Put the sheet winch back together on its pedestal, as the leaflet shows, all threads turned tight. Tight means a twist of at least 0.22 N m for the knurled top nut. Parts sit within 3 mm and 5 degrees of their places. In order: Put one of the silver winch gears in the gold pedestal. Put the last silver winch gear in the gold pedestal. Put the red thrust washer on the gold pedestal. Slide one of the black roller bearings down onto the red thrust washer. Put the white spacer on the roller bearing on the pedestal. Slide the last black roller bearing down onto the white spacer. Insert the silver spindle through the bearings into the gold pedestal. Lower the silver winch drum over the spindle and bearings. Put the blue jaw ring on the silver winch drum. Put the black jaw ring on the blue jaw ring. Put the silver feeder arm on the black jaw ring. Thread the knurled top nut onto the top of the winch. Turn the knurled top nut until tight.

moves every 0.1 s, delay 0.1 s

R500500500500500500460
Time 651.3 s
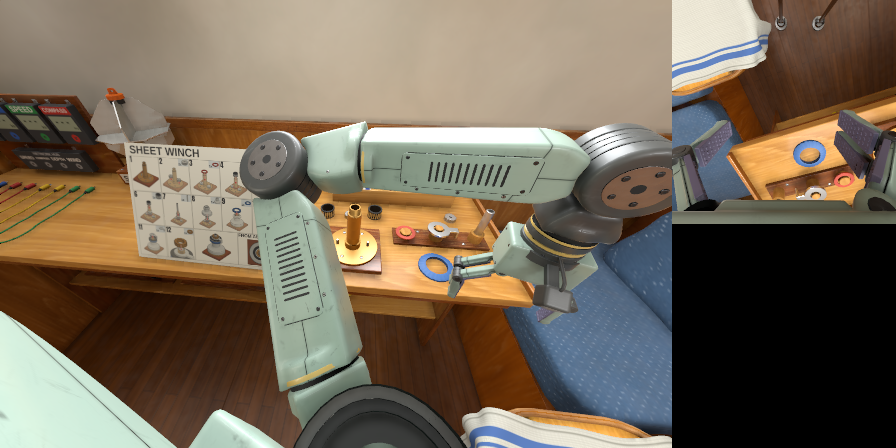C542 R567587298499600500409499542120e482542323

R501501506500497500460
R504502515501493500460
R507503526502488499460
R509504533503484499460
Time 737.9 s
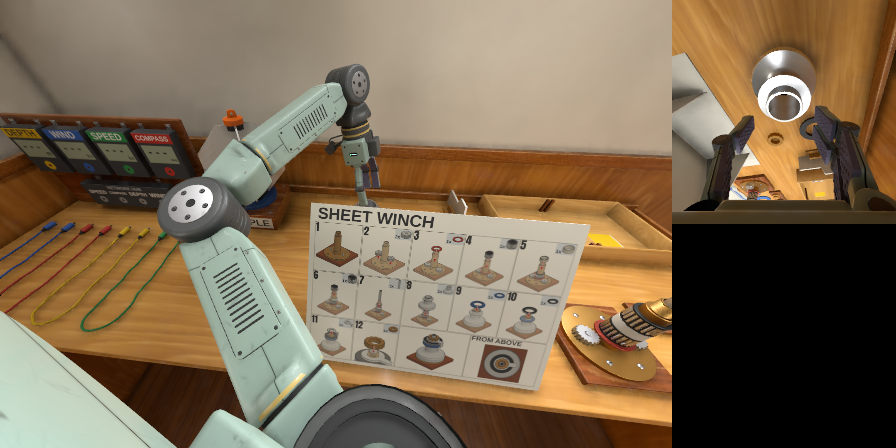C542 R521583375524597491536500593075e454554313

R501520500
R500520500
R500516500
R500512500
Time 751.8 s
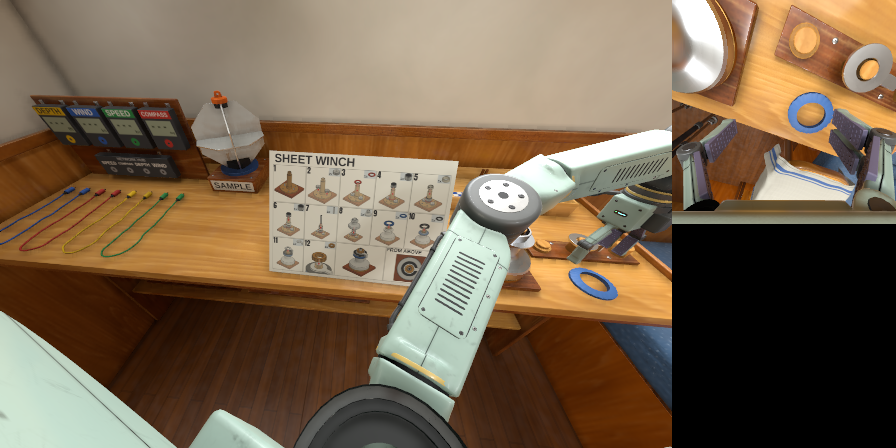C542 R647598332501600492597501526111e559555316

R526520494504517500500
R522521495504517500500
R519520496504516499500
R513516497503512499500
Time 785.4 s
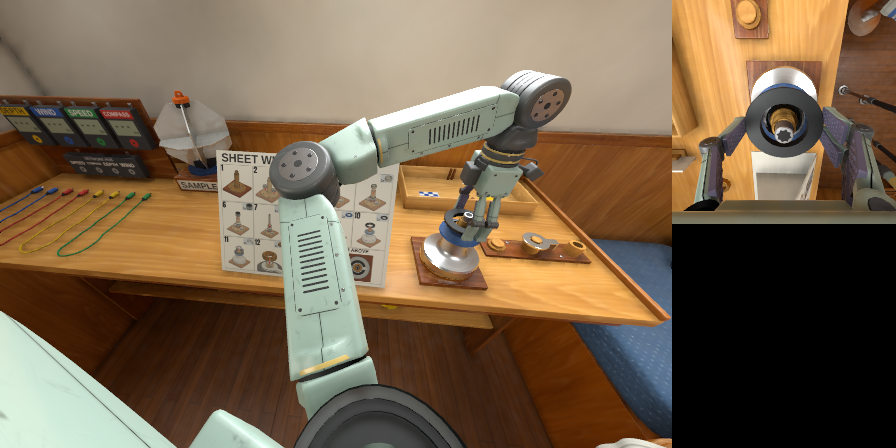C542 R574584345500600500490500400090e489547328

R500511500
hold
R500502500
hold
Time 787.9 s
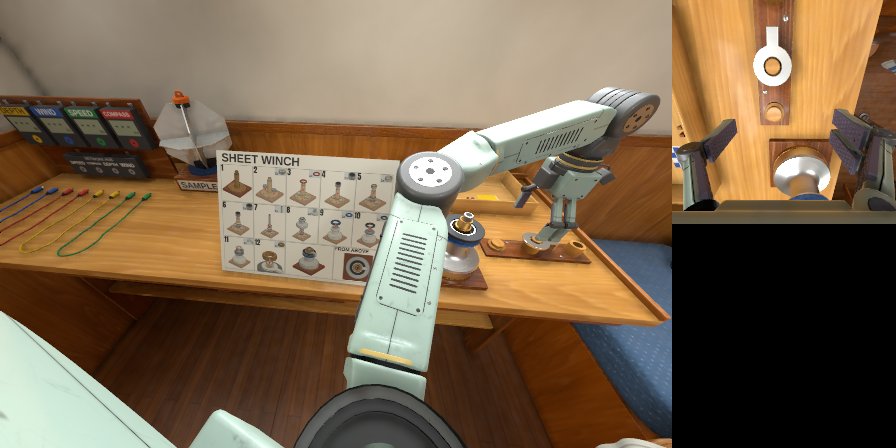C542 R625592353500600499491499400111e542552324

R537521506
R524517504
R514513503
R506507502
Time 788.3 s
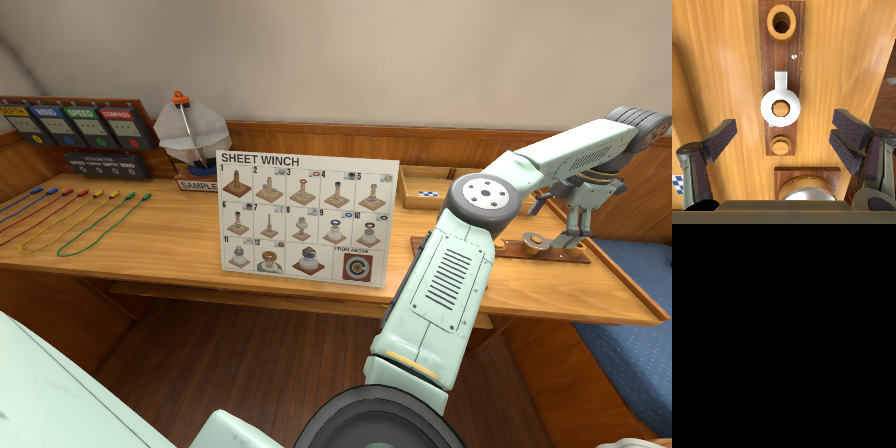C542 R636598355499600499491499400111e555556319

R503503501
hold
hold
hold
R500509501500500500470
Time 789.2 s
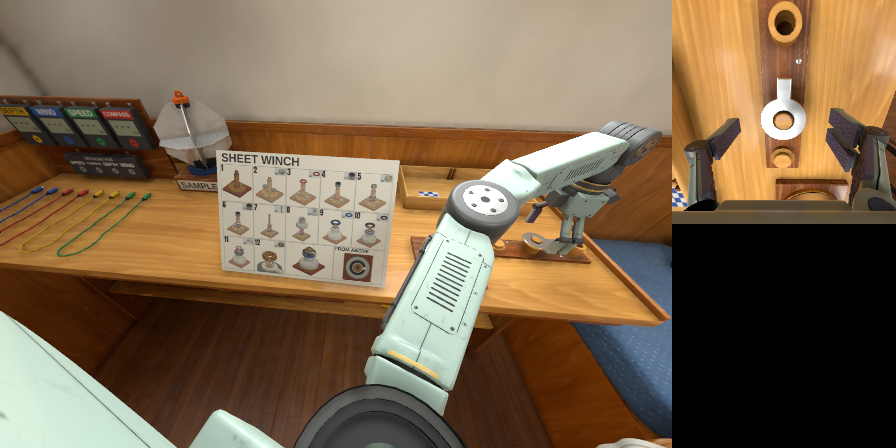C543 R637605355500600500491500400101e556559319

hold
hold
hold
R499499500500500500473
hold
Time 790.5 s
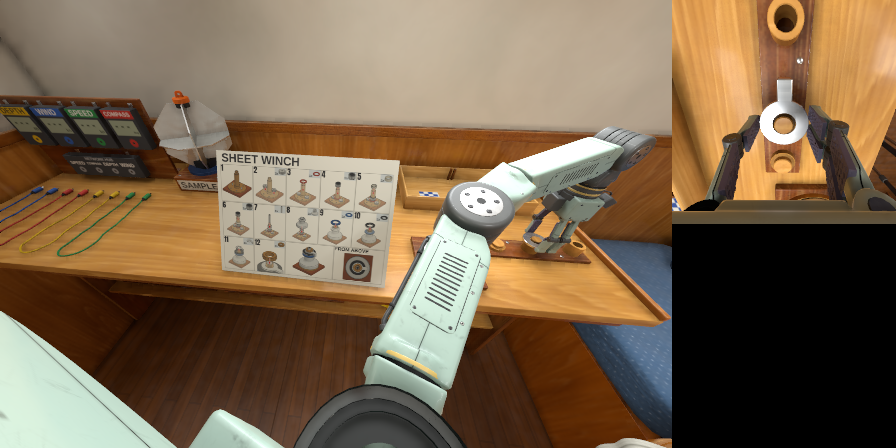C542 R637607355500600500491500400060e556560320

R497477500
R487470498
R475468495
R462469493
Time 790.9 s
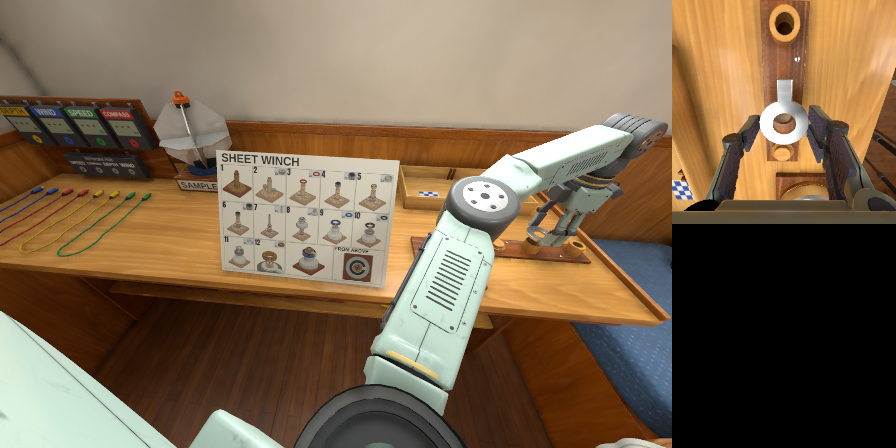C542 R634597355500600500491500400060e550554321

R455472492
R452476492499500500500
R450478491
R449477491
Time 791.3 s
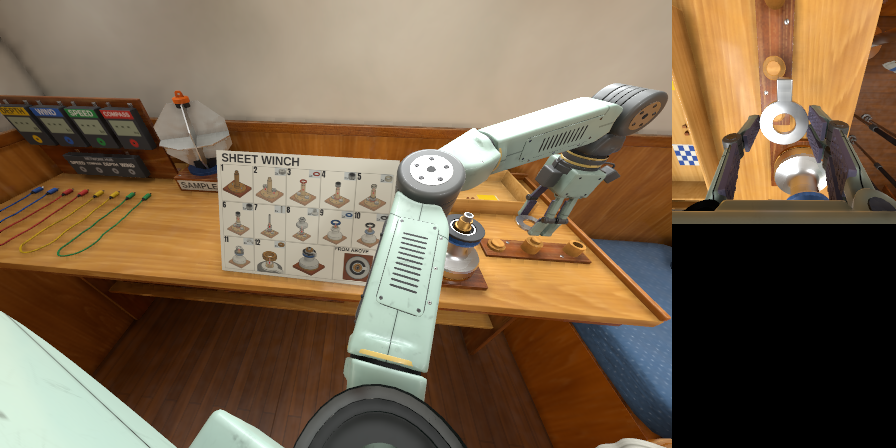C542 R618587352500600501491501400060e534549326

R450477491
R451476491
R450476492
R451478493
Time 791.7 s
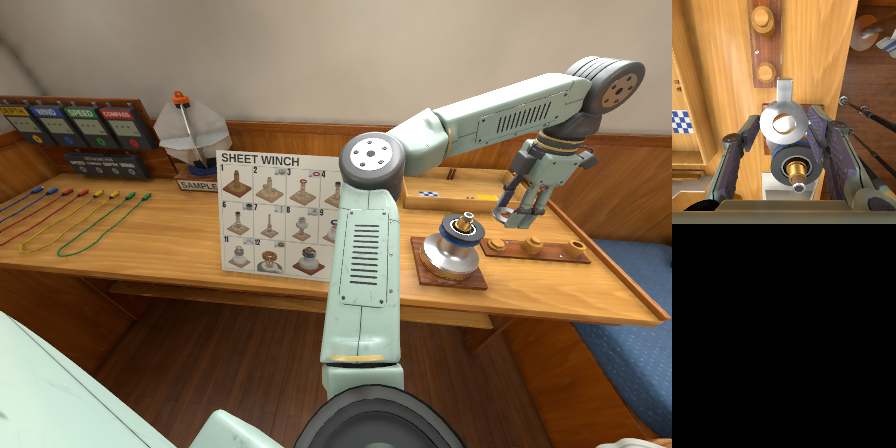C542 R597578348500600500491501400060e512544328

R453483494500501500500
R463491495
R475499497
R487504498
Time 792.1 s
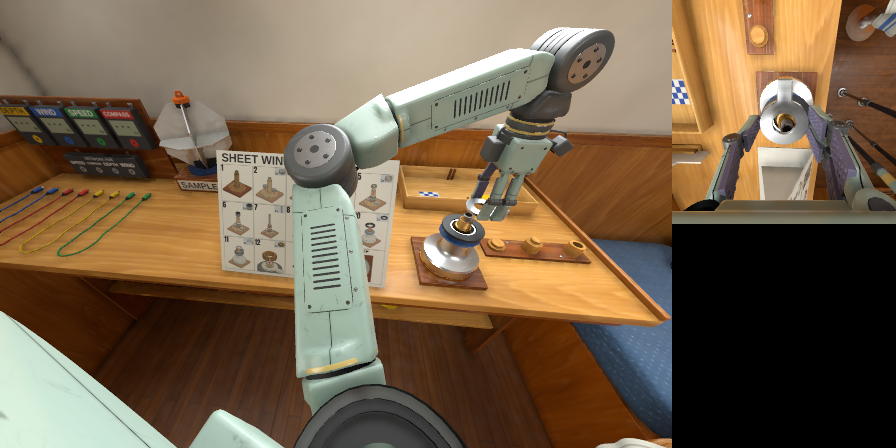C542 R578571346501600501490501400060e495541326

R494504499
R498503500
hold
R500502500
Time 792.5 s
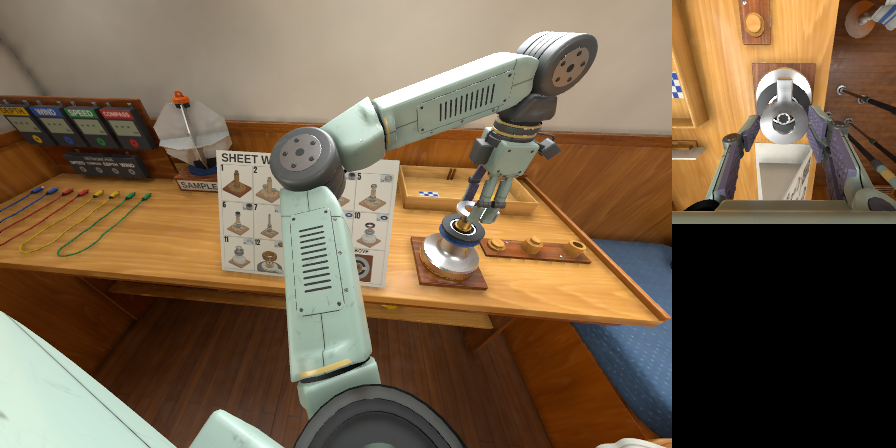C542 R574572345500600500490500400060e491542326

R500501500
hold
hold
R500507500
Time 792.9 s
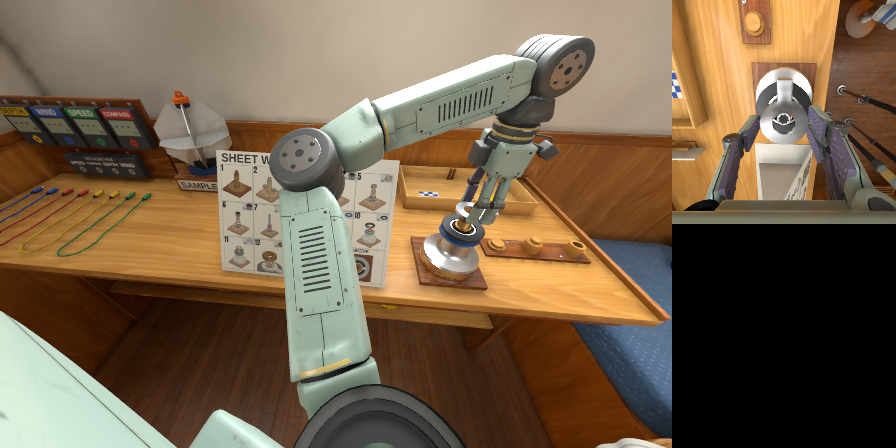C542 R574573345500600500490500400060e491542326

R501514500499499500500
R501518501
R500516501
R500515500
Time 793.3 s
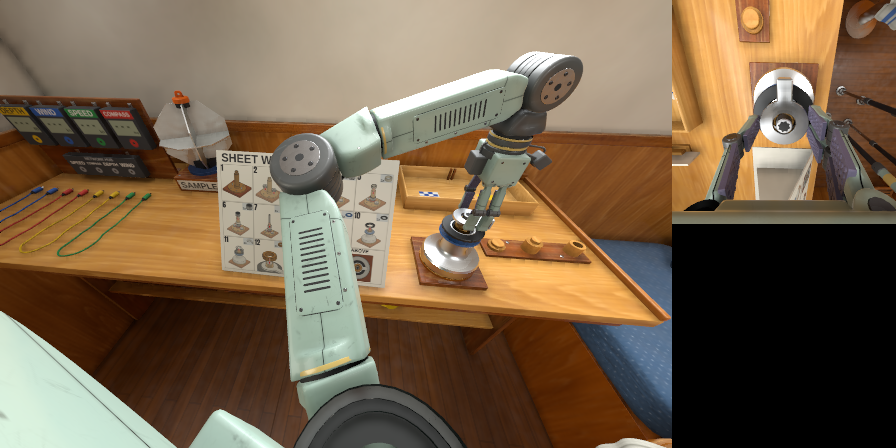C542 R575579345500600499491499400060e490544326

R500514499
R500510500
hold
hold
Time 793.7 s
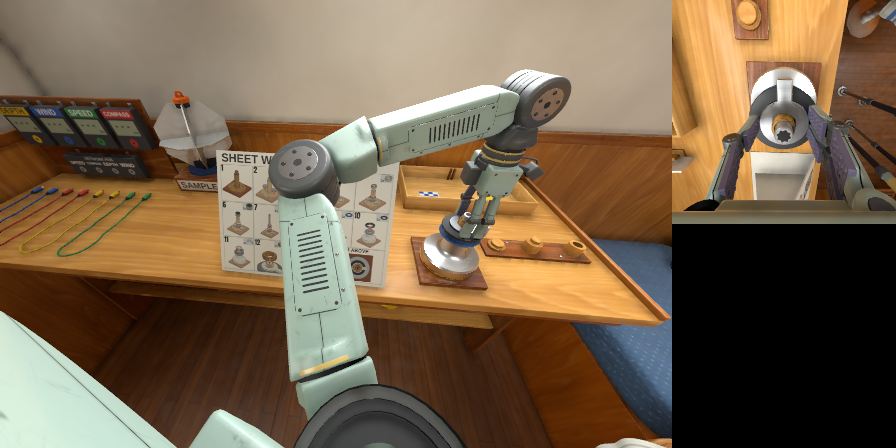C542 R575583345500600500491500400060e489547327

R500501500500500500521
hold
hold
hold
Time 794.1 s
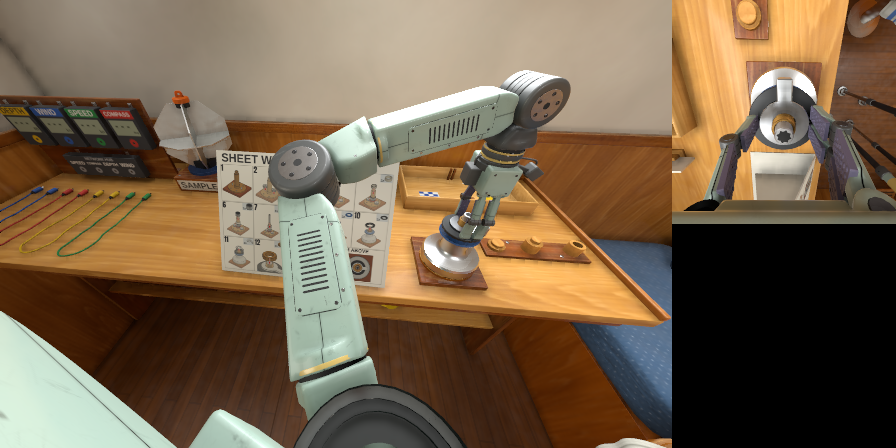C542 R574583345500600500491500400068e489547327

hold
hold
R502493499
R504482498
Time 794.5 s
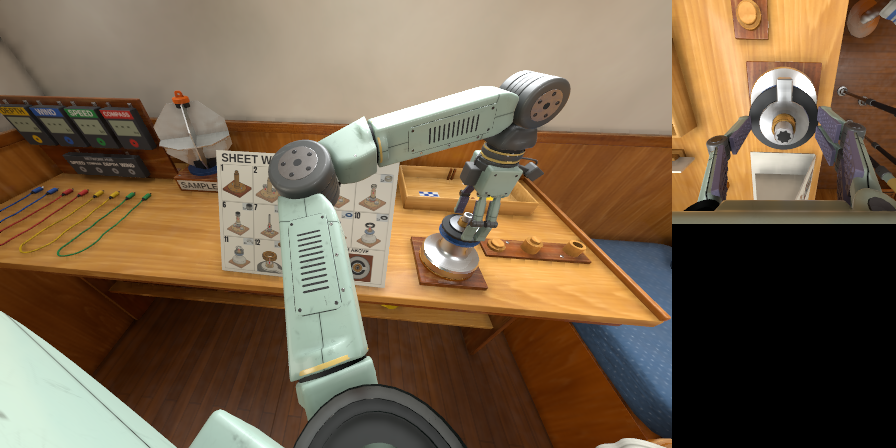C542 R574583345500600500491500400082e489547327

R513478491501501499500
R528485481501501498500
R539493470
R541500464500500499500
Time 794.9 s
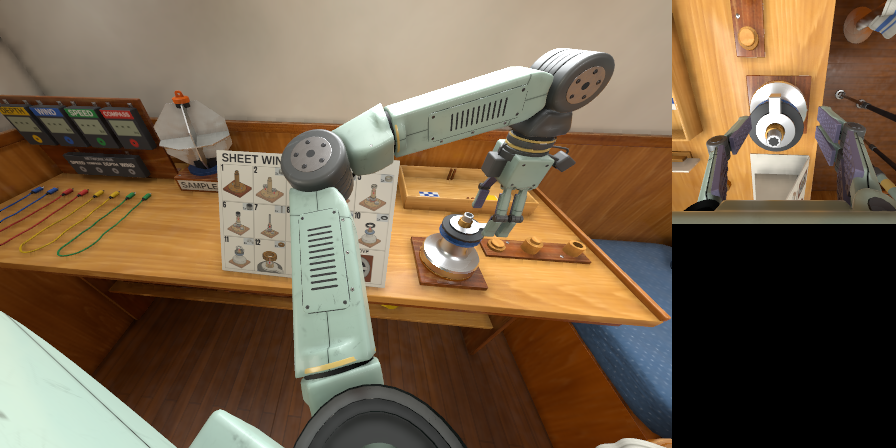C542 R583576340502600500490501400082e495543327

R540503460
R541505458
R540505458
R540504458
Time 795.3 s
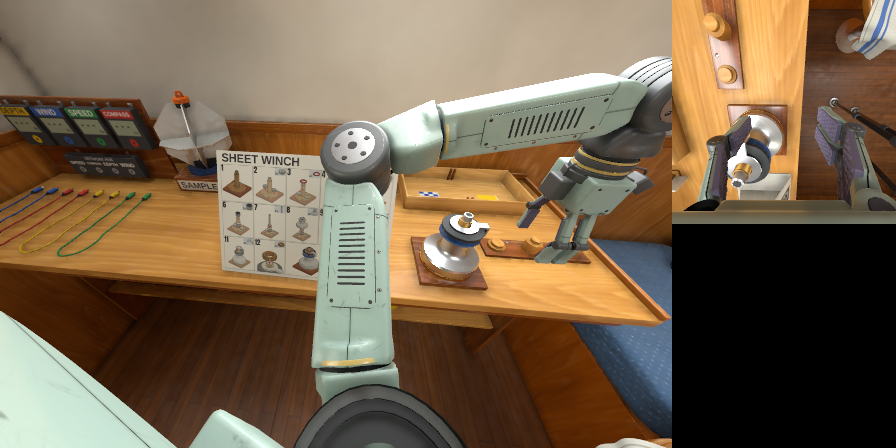C542 R600577323502600501491501400082e509540326

R538504459
R539505459499500500500
R539505459
R539504459500500500500e547508490
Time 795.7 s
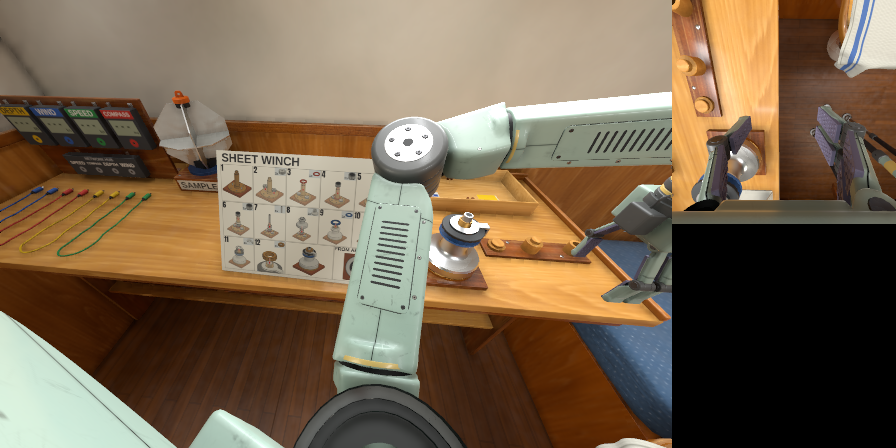C542 R616579305502600500491500400082e526538323

R538504459e549515489
R538505459500500500500e547511484
R539506458
R539505458500500500500
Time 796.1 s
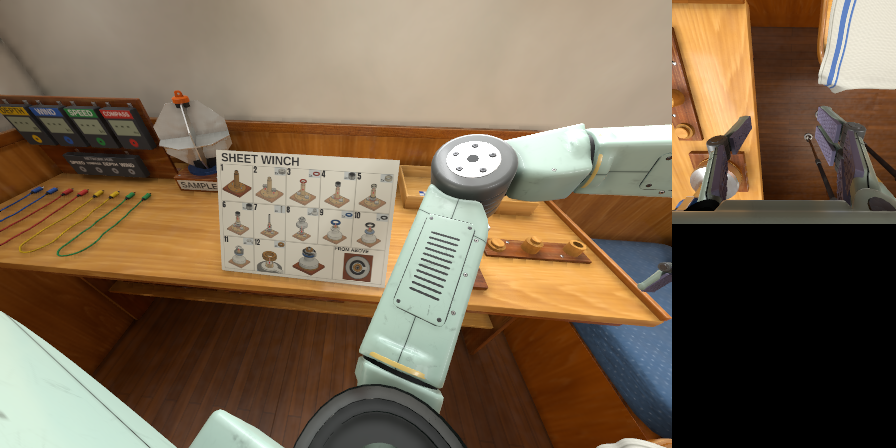C543 R633581288501600500491500400082e546541318

R539505458
R539504458
R538504459500500500500
R539505459
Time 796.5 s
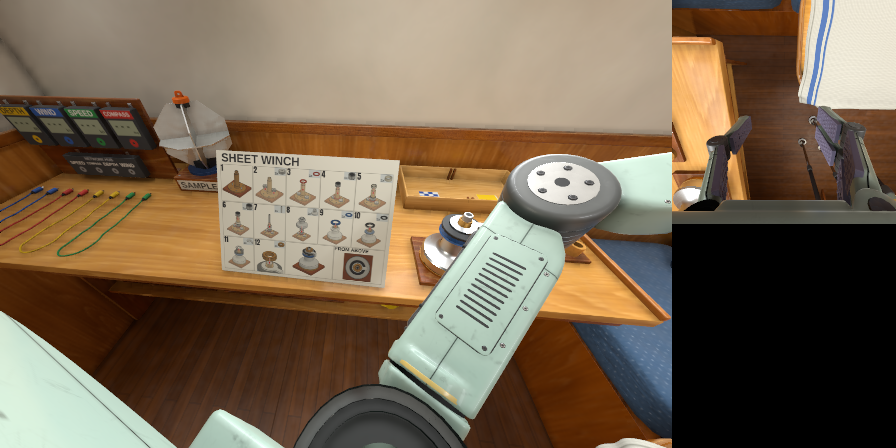C542 R649583270501600500491500400082e565542305

R539506459
R540505458
R539505459
R539505460500500500500
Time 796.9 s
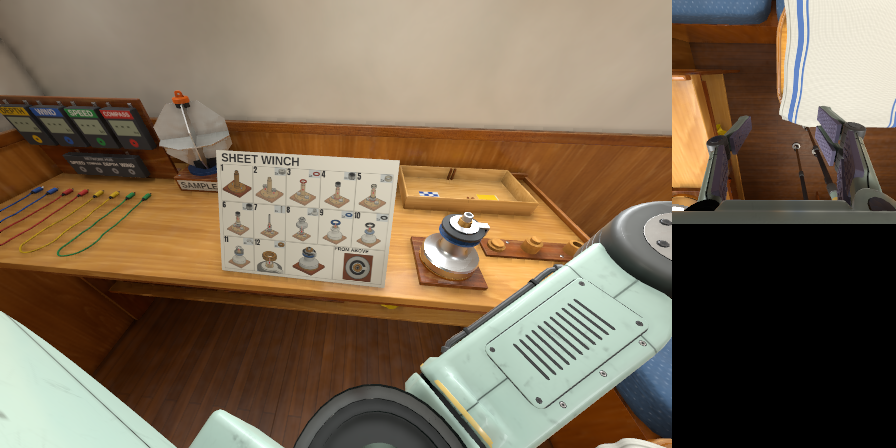C542 R666585253500600500491500400082e581545286

R533505466
R526504474
R516502485
hold
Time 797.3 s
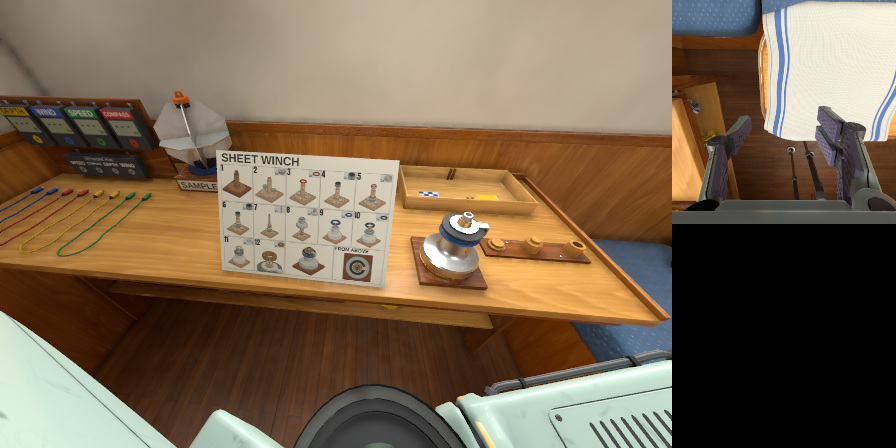C542 R678586239499600500491499400082e593550259

hold
hold
R501499500
hold
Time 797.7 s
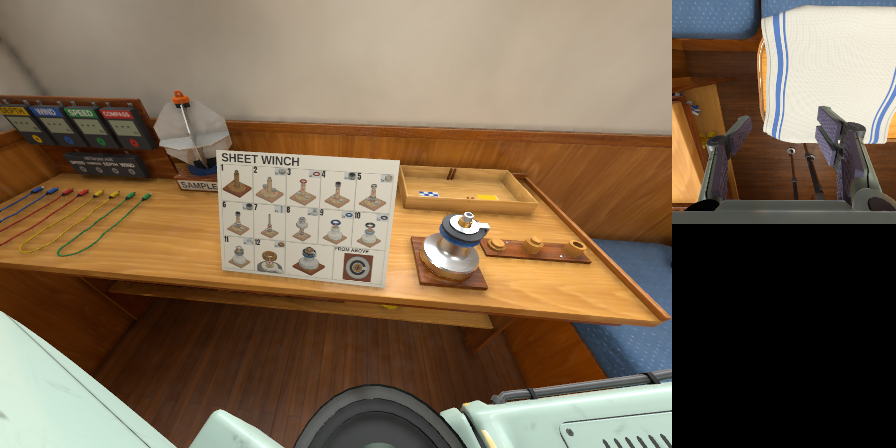C542 R679587239500600500491500400082e593551254

hold
hold
hold
B500503500
B501506500
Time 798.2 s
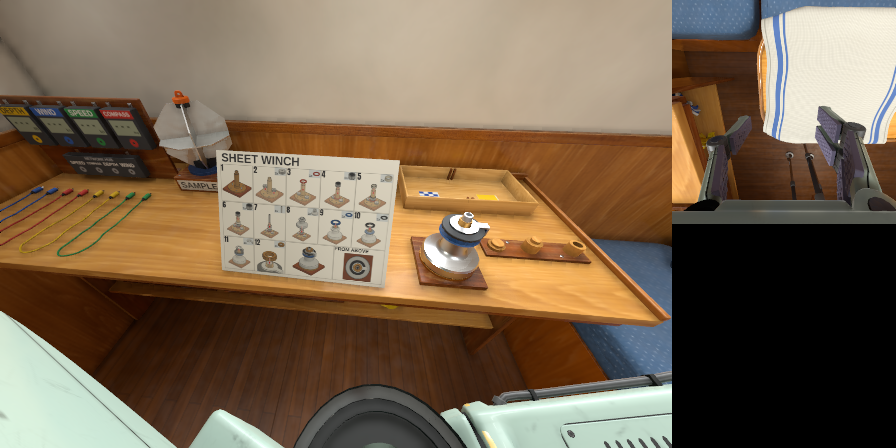C542 R679586239500600500491500400082e593551254

B501509500
B501512500
B502515500
B502518500
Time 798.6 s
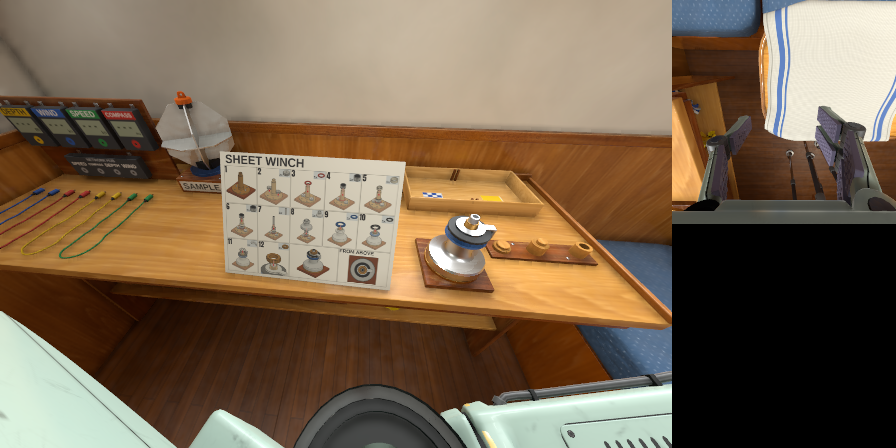C542 R679586239500600500491500400082e593551254

B503521501
B503523501
B503526500
B503528500
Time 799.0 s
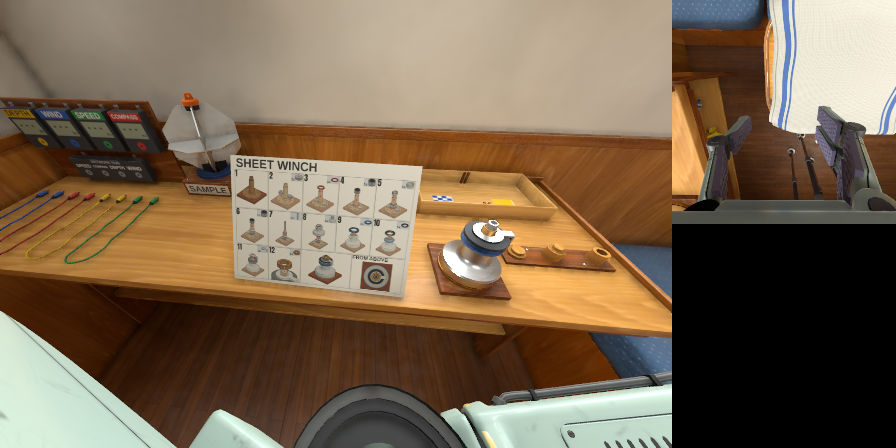C542 R679586239500600500491500400082e595551253

B503531500
B504534501
B504536500
B504537500
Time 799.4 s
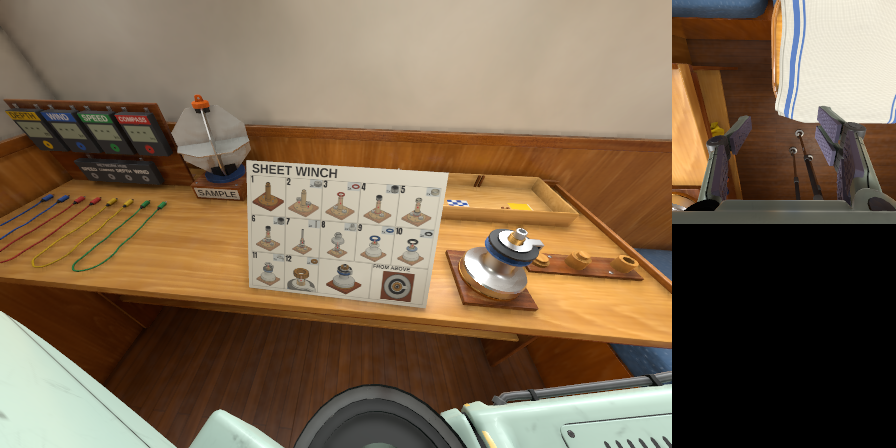C542 R679586239500600500491500400082e595551252

B504539500
B505541501
B505542501
B505544501
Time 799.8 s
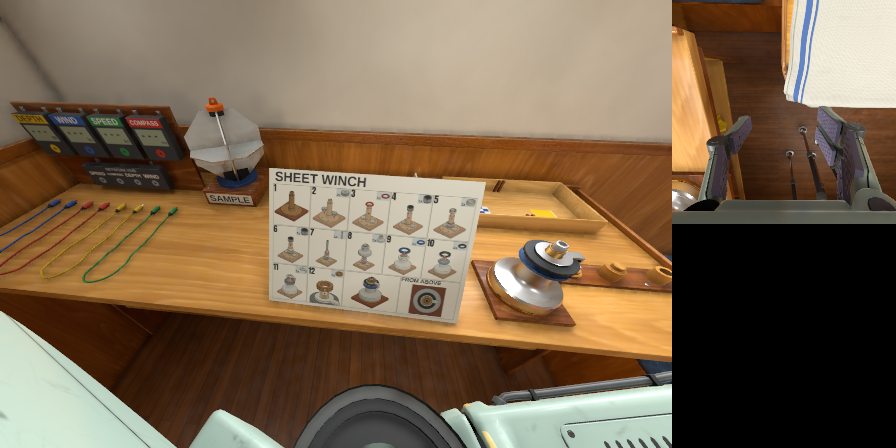C542 R679586239500600500491500400082e595551252

B505545500
B505545500
B505545501
B505547501
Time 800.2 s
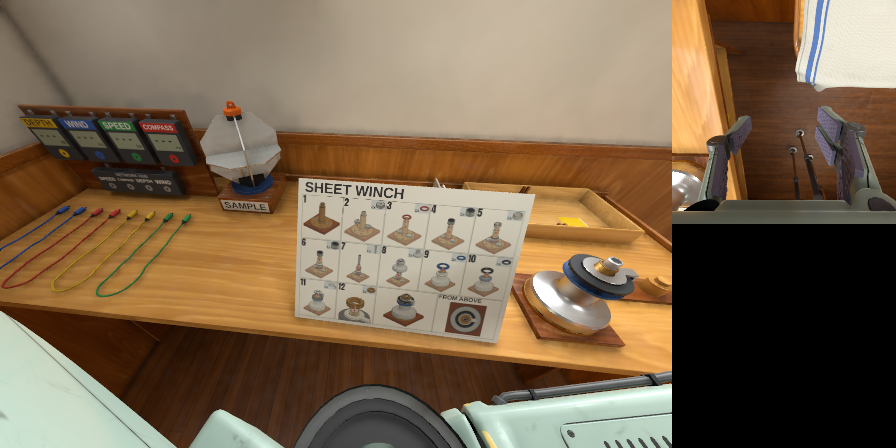C542 R679587239500600500491500400082e595551252

B505546501
B506547500
B506546500
B505546500
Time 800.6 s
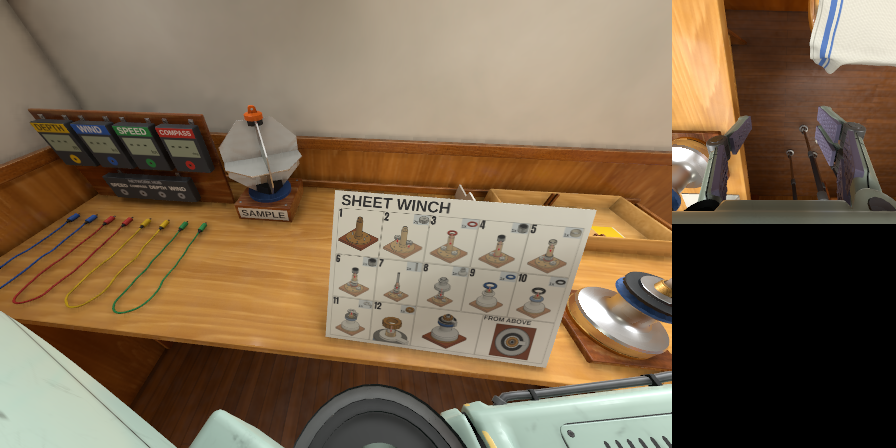C542 R679586239500600500491500400082e596551252

B505546501
B505546501
B505544501
B505544500
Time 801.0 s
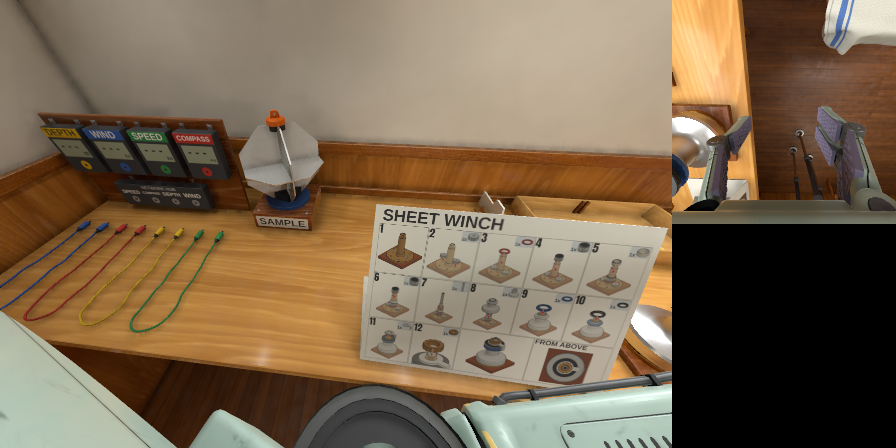C542 R679586239500600500491500400082e596551252

B505541500
B504541500
B504539501
B504537501
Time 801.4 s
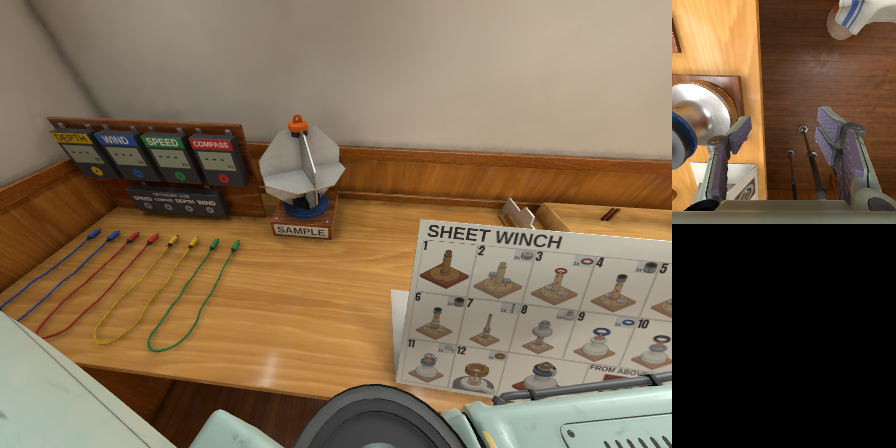C543 R679586239500600500491500400082e595551252

B504535501
B504533500
B504531500
B503529500
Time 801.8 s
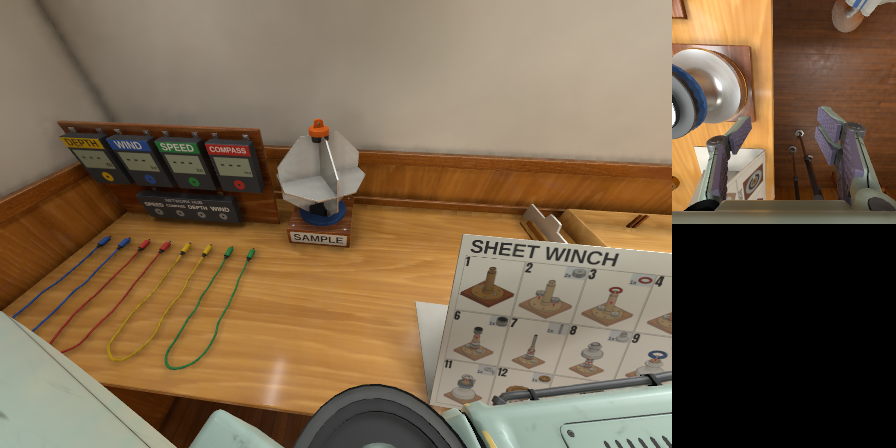C542 R679586239500600500491500400082e595551253

B503526501
B503523500
B502520500
B502517500
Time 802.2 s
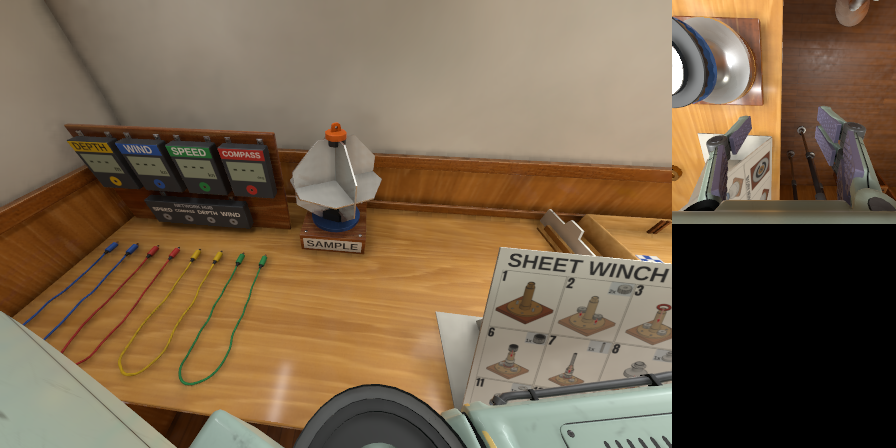C543 R679586239500600500491500400082e594551253

B502515501
B501512500
B501509500
B501506500
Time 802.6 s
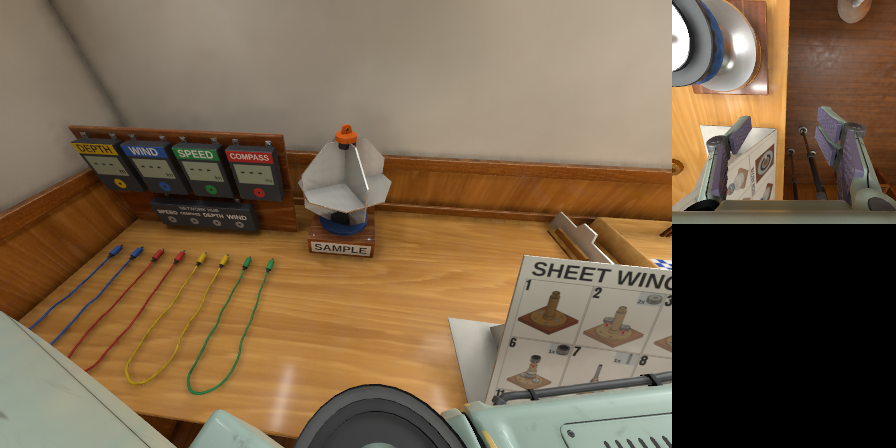C543 R679586239500600500491500400082e594551253

hold
hold
hold
hold
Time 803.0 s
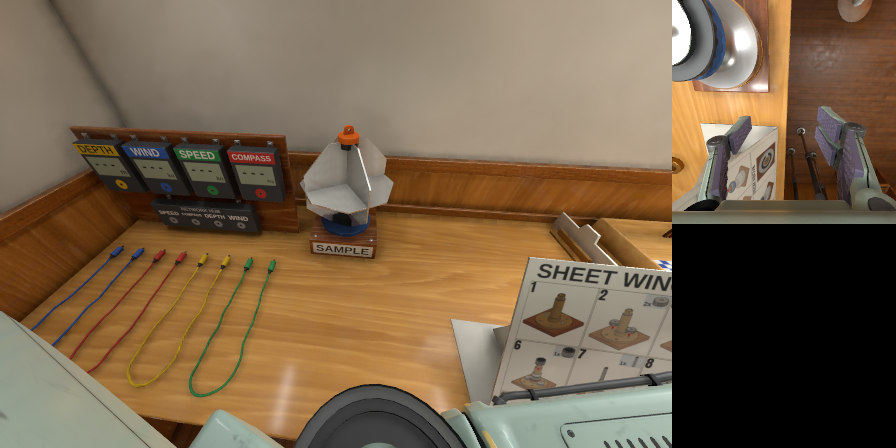C542 R679586239500600500491500400082e593551254

hold
R500489505498498498490
R500476510495495495500
R499463517493492493500
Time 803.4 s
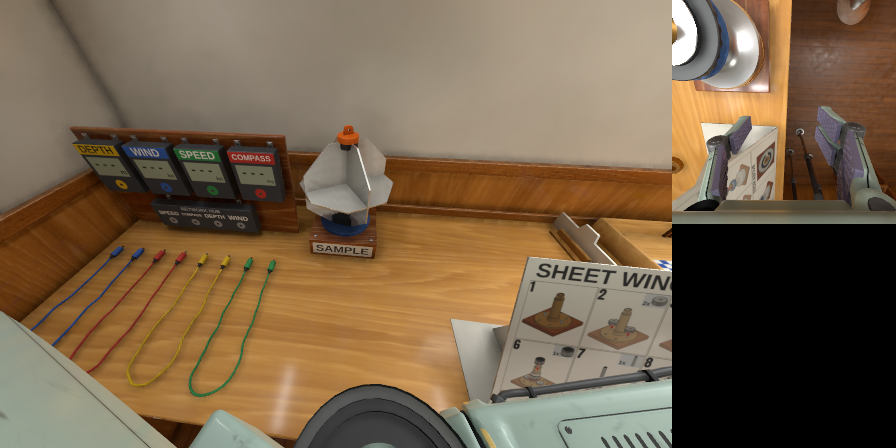C542 R679584240502600498493498400080e593550255

R498457519492491492500
R498452520492490491500
R497452521492491491500
R495454521493491491500
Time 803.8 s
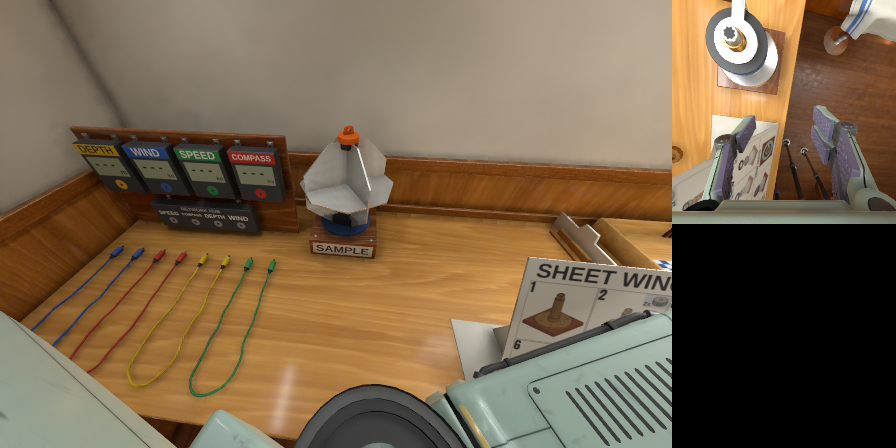C542 R678565248515598488505488401072e588542266

R493454523493491491500
R489455524494492492500
R486457525495492493500
R481463528496492494500e479489529
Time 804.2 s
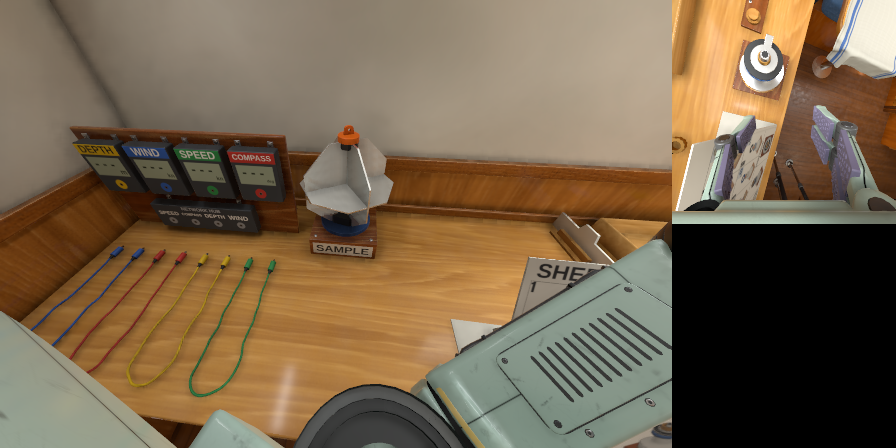C542 R675546257529594482515477404072e580534276

R478470529496493496500
R482480524497494498500
R488488516498496499500
R493494508e497502508
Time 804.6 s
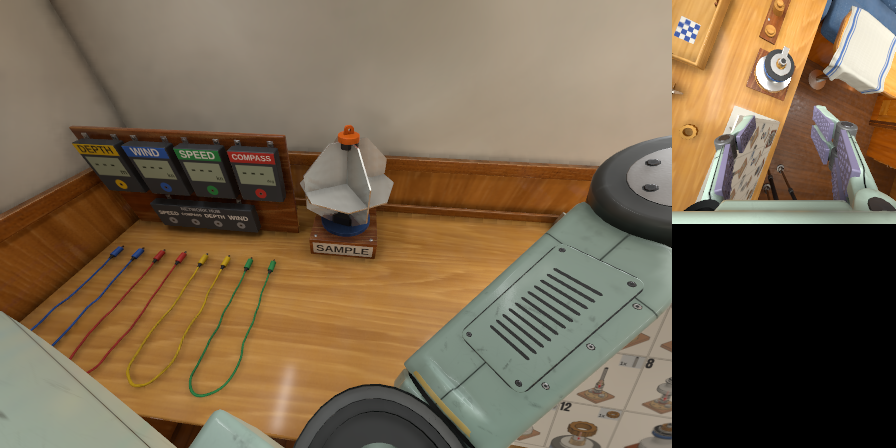C543 R667535268536591481523472407072e571530287

R497498505e502505503
Re502504500
R500500500
hold
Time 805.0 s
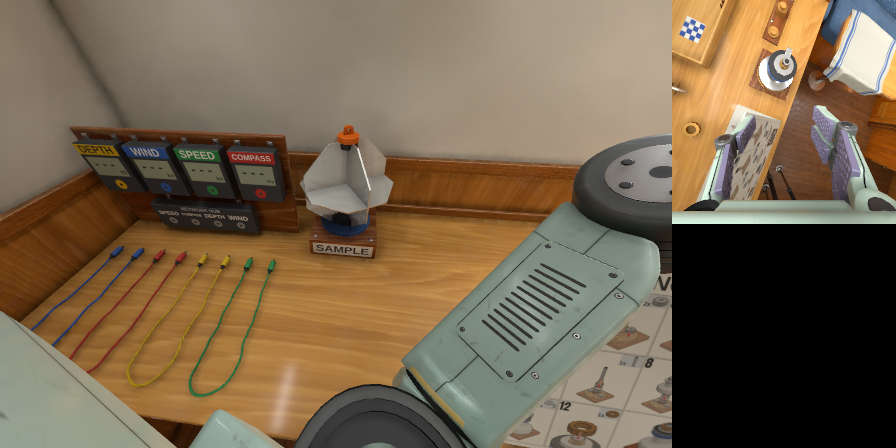C542 R665534270536591481523471407072e570530289

hold
hold
R493502511500497500500
R485503524500493500500
R478506538500490500500
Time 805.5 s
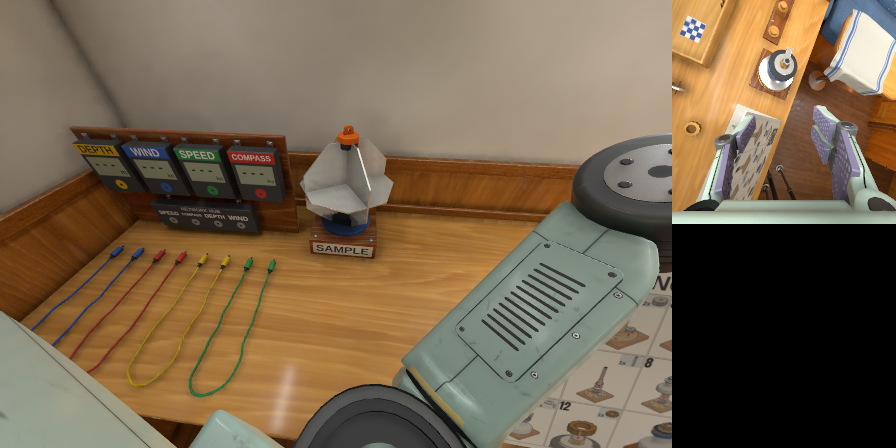C542 R663534272536591482526471408072e566531294

R474509545500489501500
R475514548500488502500
R477519548500486504500
R481525545500485505500
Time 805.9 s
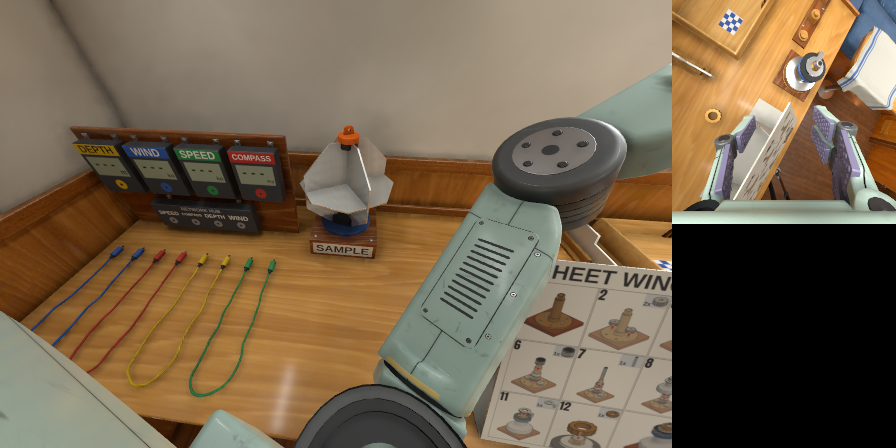C542 R655538288538592488540472413072e557532305

R485532541501485507500
R487540535501485508500
R488546527501485509500
R488550521500485509500
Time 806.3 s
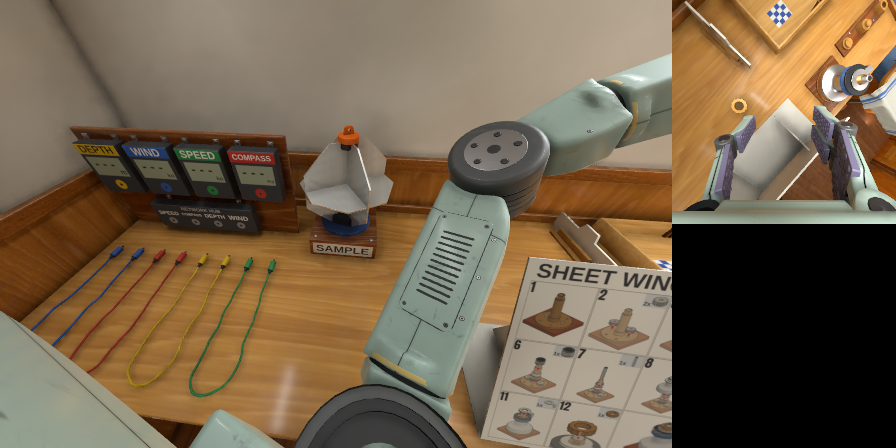C542 R648551306531595496560477423072e549536313

R489551517500486509500e495519513
R489553516500486509500
R490553515499487509500
R490553515499487509500
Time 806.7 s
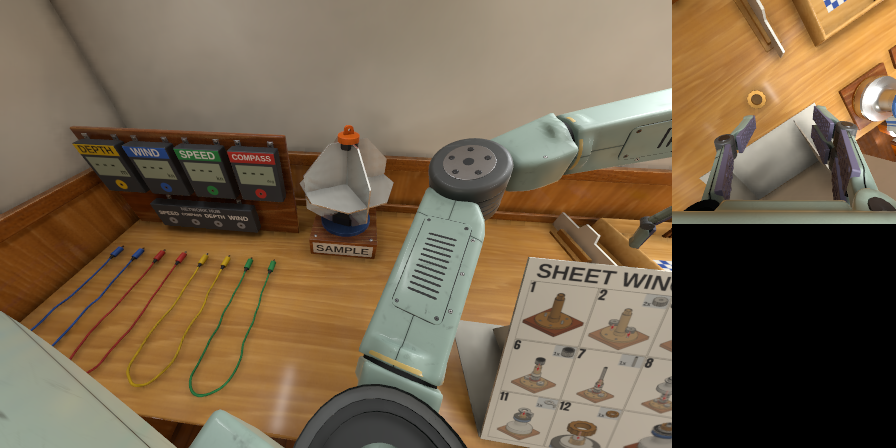C542 R643573314519598501577486438072e546544319

R490552514499487508500
R490552513498487508500
R492548511498488507500
R494540508498491506500
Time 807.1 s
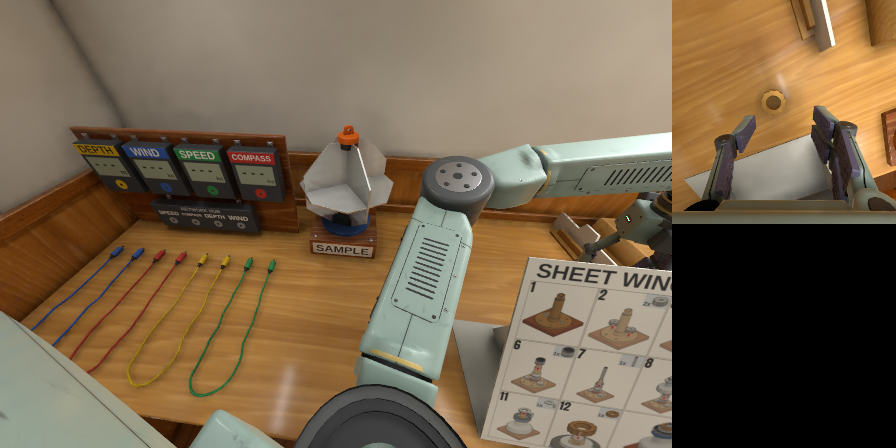C542 R639595320507600502589495454072e546552322

R497525504499495504500
R498513502499497502500
R499506501500498501500
hold
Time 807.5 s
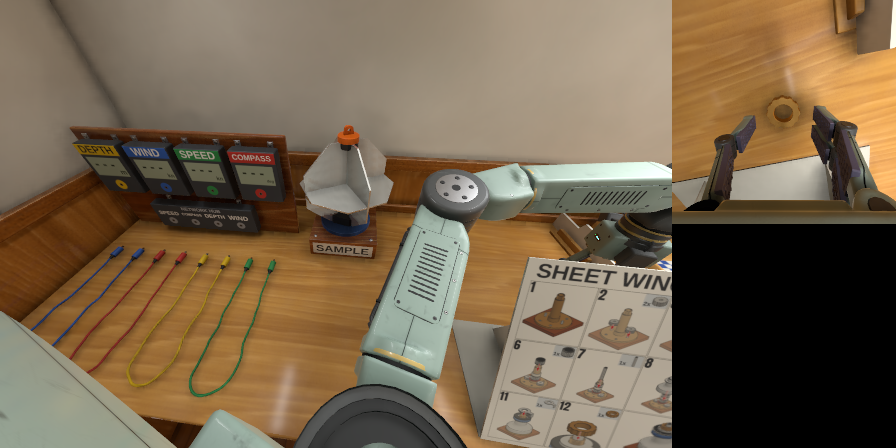C542 R637607322500600500593500463072e547557324

R500500500500500500500
hold
hold
R500510499
R500519498
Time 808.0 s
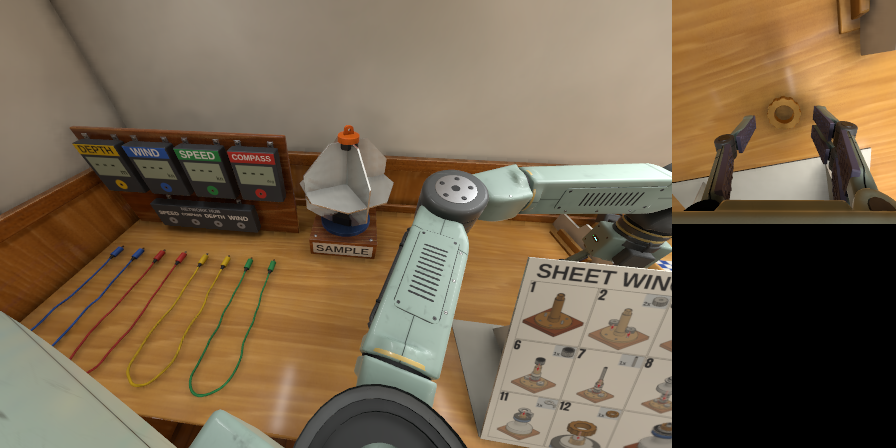C542 R637608322500600500593500464072e547557324

R500521499
R500517500
R500510500
R500503500
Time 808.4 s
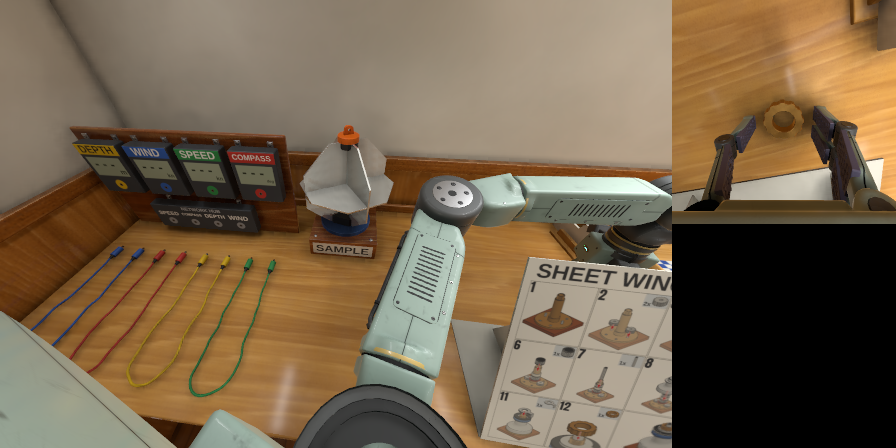C542 R637616322500600500593500464072e547561325

hold
hold
hold
R500500500500500500468
hold
